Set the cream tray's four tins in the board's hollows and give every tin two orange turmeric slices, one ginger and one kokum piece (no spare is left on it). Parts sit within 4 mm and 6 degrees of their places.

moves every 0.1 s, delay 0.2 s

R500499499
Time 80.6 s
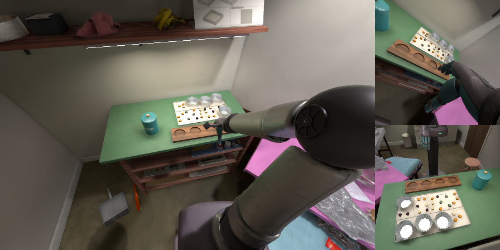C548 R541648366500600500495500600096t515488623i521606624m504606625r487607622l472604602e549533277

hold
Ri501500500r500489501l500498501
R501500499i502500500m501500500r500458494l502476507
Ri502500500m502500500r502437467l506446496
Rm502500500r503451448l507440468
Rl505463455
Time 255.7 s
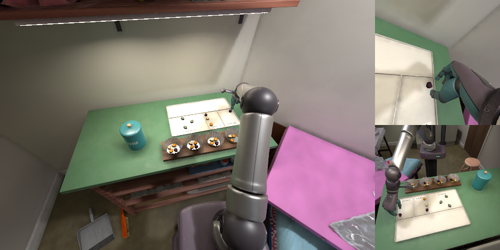C548 R577658435500600499525501597017t515524625i515570626m506543574r490540566l478539559e553567330

hold
hold
R499499499
hold
R499499499
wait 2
R500507501t500502500i500498500
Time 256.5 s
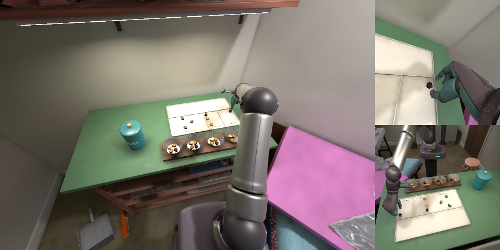C548 R577658435500600500525500597017t515524625i515570626m506543574r490540566l478539559e553568330

R501515503
R501521504
R501521504
R501519503501500499500
R501516501t500506500i500493500
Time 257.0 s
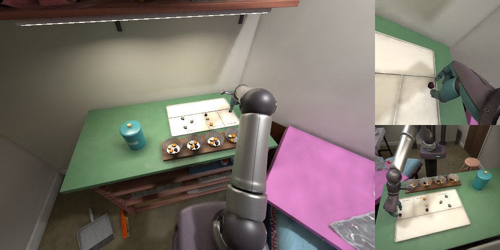C548 R577662436500600499525501597015t515526625i516568626m506543574r490540566l478539559e554570332

R500512499
R500508499t500506499i500492499
Rt500503499
Rt500507498i501492498m500500498r500500498l501500499
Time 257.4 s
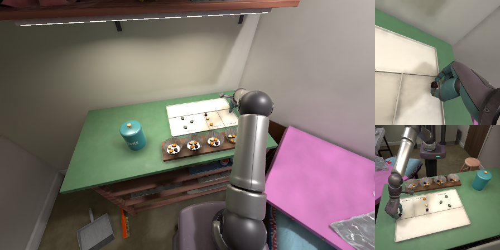C548 R577668437500600500525500597009t515529625i515564626m506543574r490540566l478539559e554573334

Rm500500497r500500497l501500497
Ri501493498m500500497
Rm500500497r500500497l500500498
Rm500500497r500500497l500500498
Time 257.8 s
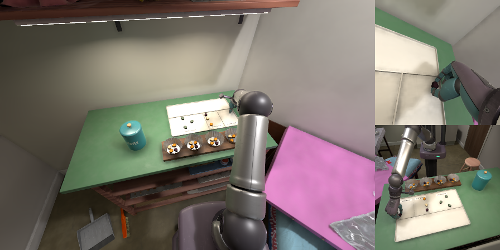C548 R577669437501600500525499597008t515529625i515562626m506543572r490540564l479539558e554574334

R500494498
R500482498m500500497r500501498l500501498
R499467493
R498454485500502500500
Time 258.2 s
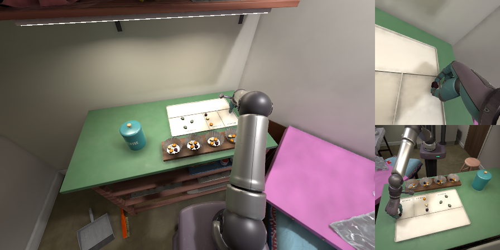C548 R577668437501600500525500597008t515529625i515562626m506544569r490540561l479539555e554574334

R497454468500504500500
R495464448500506500500
R494475431500507501500
R494484420500508501500
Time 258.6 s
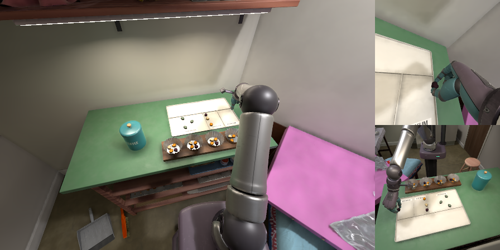C548 R576655431501600500528499596008t515529625i515562626m507544567r490541560l479540554e552565328

R493489415499509500500
R493491413499509500500
R493493413499509500500
R493494414499509500500
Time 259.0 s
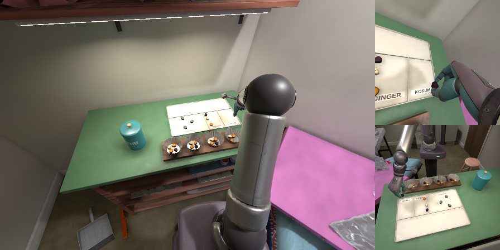C548 R574650406500600501536499593008t515529625i515562626m507544567r490541560l479540554e546548313

R494501424499508500500
R495512439500507501500
R497522459500505501500
R499529477
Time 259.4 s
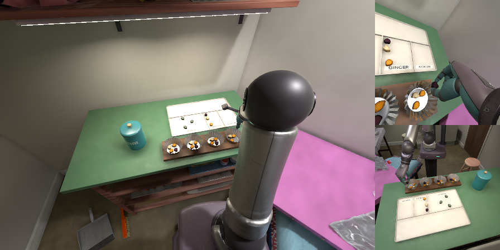C548 R572648381501600501545499589008t515529625i515562626m507544567r490541560l479540554e538538296

R500530490499501500500
R500529496
R500525498
R500520499
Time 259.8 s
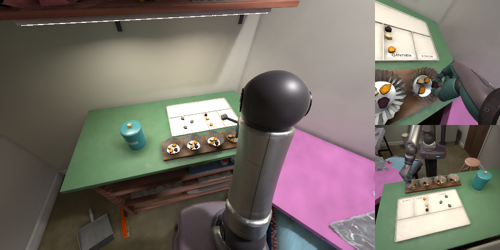C548 R572657373500600500548500588008t515529625i515562626m507544567r490541560l479540554e536538295

R500515499
R500511499
Rt501503499i501497499
R501503499t501500500i500499500
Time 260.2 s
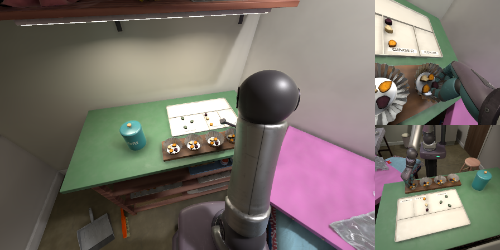C548 R572664373500600500548500588008t515529625i515562626m507544567r490541560l479540554e537540301

Rt500498500i500502500
Rt500496500i499504500
Rt500495500i500507500m500500502r500500502l500500501
Rt500497500i500505500m500501503l500499503
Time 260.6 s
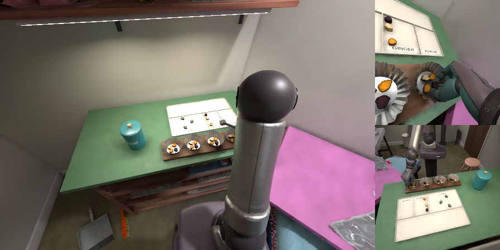C548 R572665373500600500548500588011t515527625i515564626m507544567r490541560l479540554e537541303

Rt500500499i500502500m500501504l500499504
Rt500501500m500501503r500500502l500499504
Rt500501500i500499499l500500502
Rm500500502r500500502l500500502
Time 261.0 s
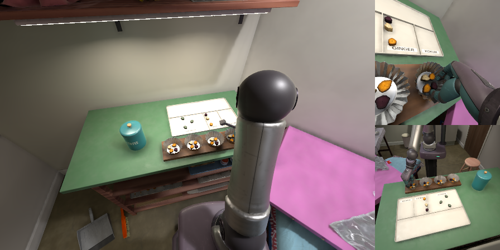C548 R572665373500600500548500588017t515525624i515569626m507544570r490541562l478539557e537541303

Rr499500502
hold
Rm500499501r500500502l501500500
hold
R500498499m500499501r500499501
R500487499
R499474499t500494500i500506500
R495460501500497500500
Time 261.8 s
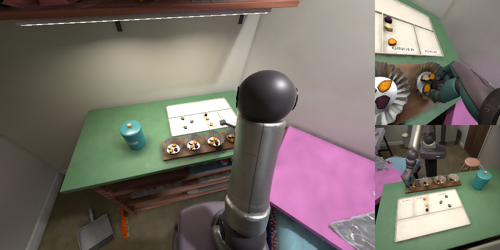C548 R572665373500600500548500588015t515525624i515568625m507544573r490541566l479539559e537541303

R488453503500492500500
R473454507500483500500
R459460511500474500500
R447468515500467500500
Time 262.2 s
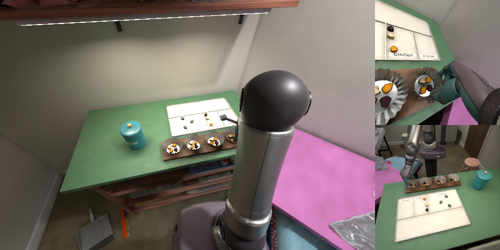C548 R570655373500600500545500589023t515520624i515574625m507543574r490540566l479539559e536537294

R442473517500463500500
R440477518501462500500
R442478517501463501500
R450482514501469501500
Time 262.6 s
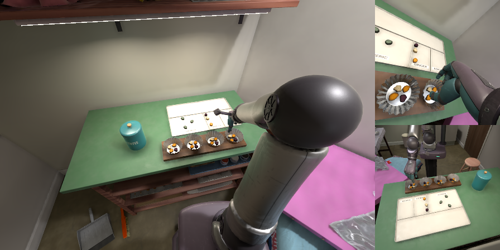C548 R555644378500600499515501599024t515519624i515574625m507543574r490540566l479539559e544534284

R462486511501476501500
R476492506500485501500
hold
hold
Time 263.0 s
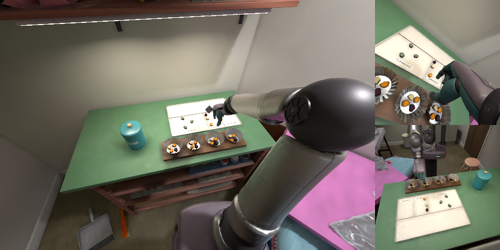C548 R540638382501600500481500598024t515519624i515574625m507543574r490540566l479539559e551535284

hold
hold
hold
hold
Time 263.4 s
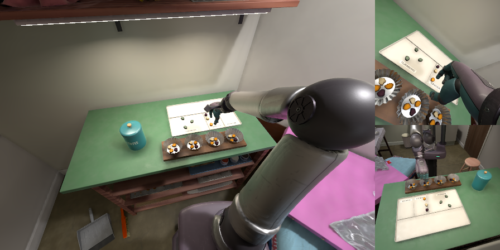C548 R536637383500600500472500596024t515519624i515574625m507543574r490540566l479539559e552535285

R500499499
hold
hold
hold
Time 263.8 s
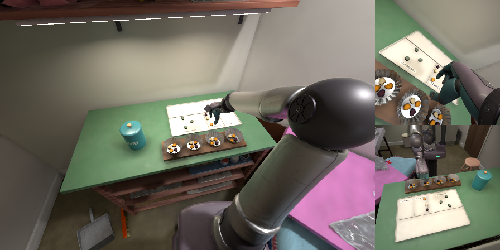C548 R536637383500600500472500596024t515519624i515574625m507543574r490540566l479539559e552535285

hold
hold
hold
hold
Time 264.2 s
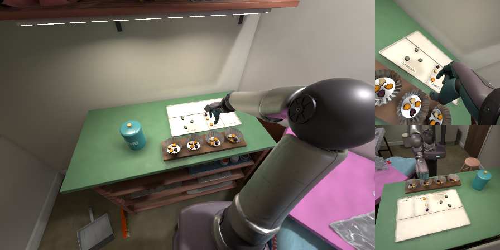C548 R535637383500600500472500596024t515519624i515574625m507543574r490540566l479539559e552535285

done
